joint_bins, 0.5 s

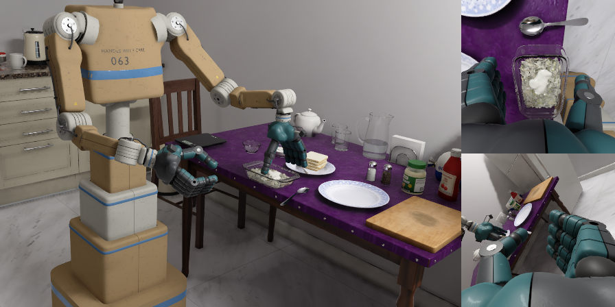R joints 19 7 76 -105 53 -118, 655 -48 176, 57 78 -26, 46 -56 -69, 44, tips 0 -36 180, 43 33 183, 14 33 183, -14 33 183, -43 33 183. L joints 27 30 75 -152 98 -89, 563 418 90, 7 1 -100, 1 -100 -1, 156, tips 0 96 180, 43 -93 184, 14 -93 184, -14 -93 184, -43 -93 184. Torso joints 584. Camera 1826 -1061 765, -69 65 -32, 67 74 6

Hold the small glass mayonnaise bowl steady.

128 128 128 128 128 128 73 128 128 128 128 128 128 128 128 128 128 128 128 128 128 128 124 141 146 142 141 134 255 128 128 128 128 128 128 128 128 128 128 128 128 128 128 128 128
